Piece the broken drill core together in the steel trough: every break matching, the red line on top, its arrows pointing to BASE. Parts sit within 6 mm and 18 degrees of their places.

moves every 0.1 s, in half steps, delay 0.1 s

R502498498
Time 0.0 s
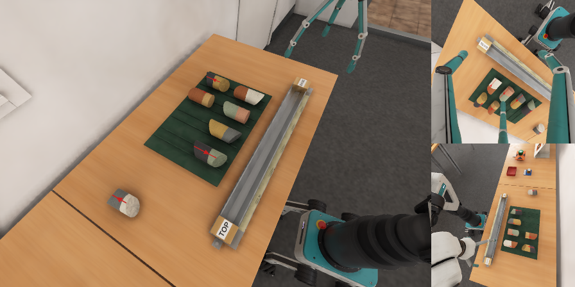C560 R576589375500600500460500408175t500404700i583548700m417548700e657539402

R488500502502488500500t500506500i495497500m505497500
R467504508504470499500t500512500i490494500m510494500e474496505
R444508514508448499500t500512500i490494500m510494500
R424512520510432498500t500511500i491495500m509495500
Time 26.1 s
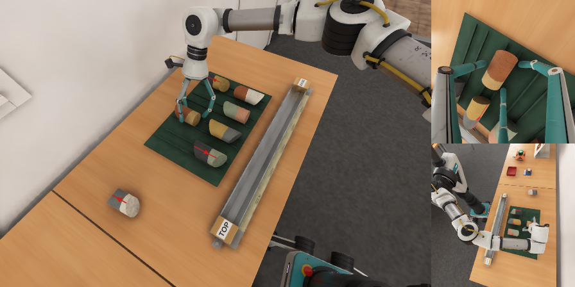C560 R477642363480593468550538578085t500448699i541524699m459524699e575561356

hold
hold
hold
Rt500514500i490494500m510494500
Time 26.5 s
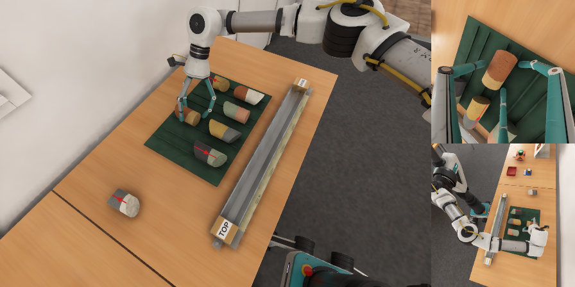C560 R477642363478591465549541577085t500448699i541524699m459524699e577563356

Rt500516502i486491502m514492502
Rt500525498i481489499m519489499
Rt500527495i481489498m519489498
Rt500527495i478485494m522485494
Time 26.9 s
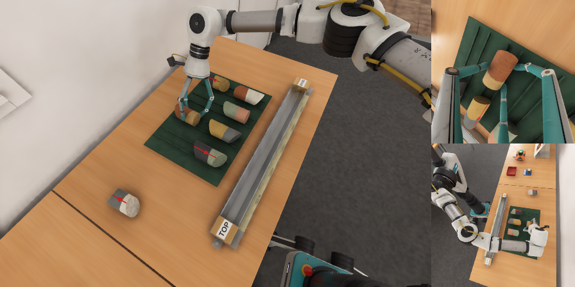C560 R477642363478591465549541577058t500459701i527518700m473519700e577563356

Rt500524496i484484495m519481493
Ri492483496m512480494
Ri499486498m504483497
Rt500526495i503488499m500485498
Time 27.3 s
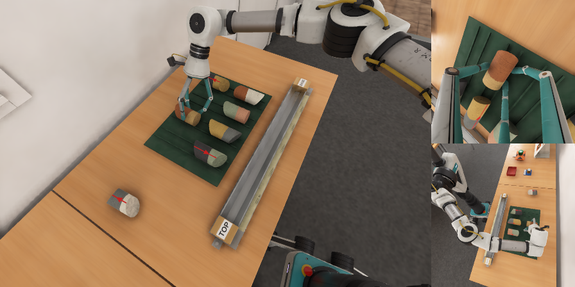C560 R477642363478591465549541577048t500459701i519517699m482517699e577563356

Ri505489500m498486499
hold
hold
R501494494518500489500
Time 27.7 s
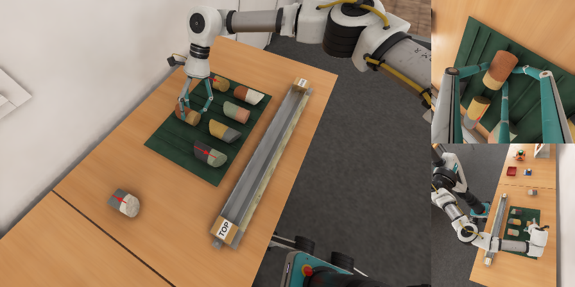C560 R477642363478591465549541577049t500459700i521517700m481517699e577563356

R498488488535500478500e465452484
R495484485547500469500
R495482485553500466500
R495484485555500466500
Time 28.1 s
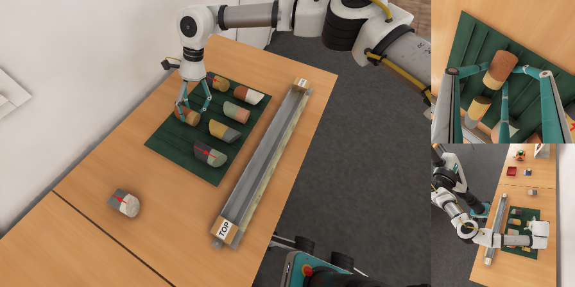C560 R477641363487597480552524582049t500459700i521517700m481517699e573558355

R496486487555500466500
R493488485553500468500
R493490485551500469500
R491494485547500469500
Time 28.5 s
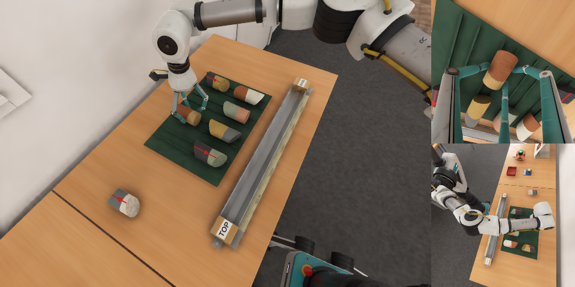C560 R477640363505600507554492584049t500460700i521517700m481517699e563549349

R493498485544500472500
R494498489533500480500
hold
hold
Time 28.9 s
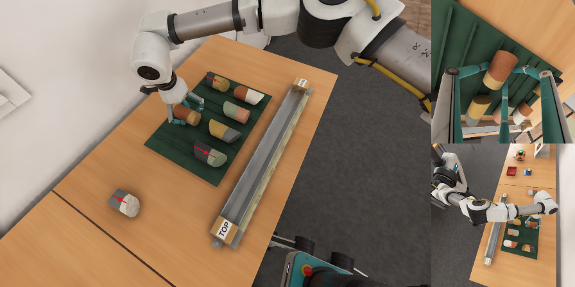C560 R477640362518594528551467580050t500459700i521517700m481517699e551545340

R502498500504500497500
hold
hold
Rt500489500i512507500m488507500
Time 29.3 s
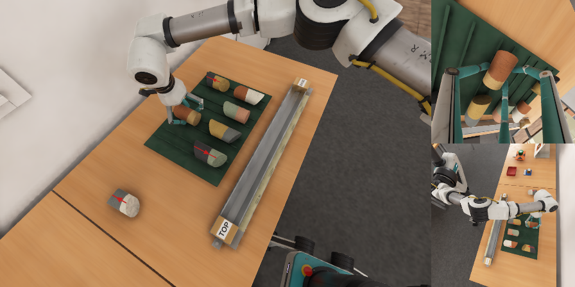C560 R477639362519593530550464579049t500460700i521517700m481517699e549545338

Rt500476499i518510500m482510500
Rt500473499i519511500m481511500
Ri513507499m484509499
Rt500503500i503499500m495500500
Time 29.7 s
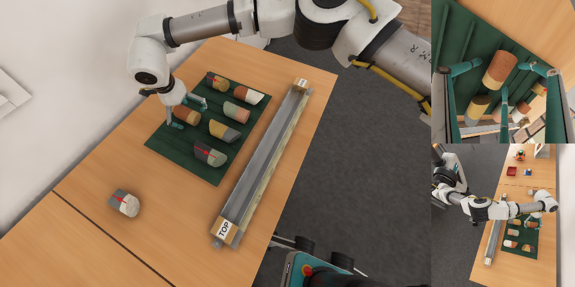C560 R477640363519593530550464579093t500435700i539527700m463527699e549545338

R501498496t500514500i498496500m500496501
Rt500515500i496495500m504495501
Rm502496501
Rm501498500
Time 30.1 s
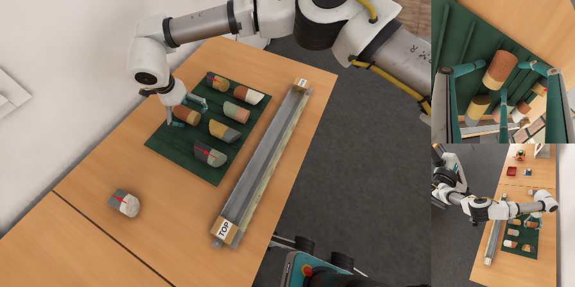C560 R477640362519593530550464579083t500448700i539524700m462525700e549545338

Ri500499500m500498500
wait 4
R502496498
hold
hold
R507496505482500511500
R510498510463500523500
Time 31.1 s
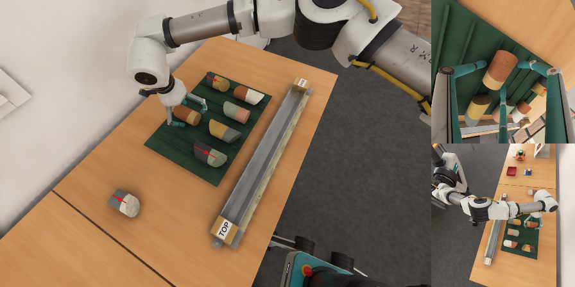C560 R477640362519593530550464579081t500449700i539523700m462522700e549545338

R513500518447500534500
R516502520440500539500
R514502520438500541500
R513504518438500541500
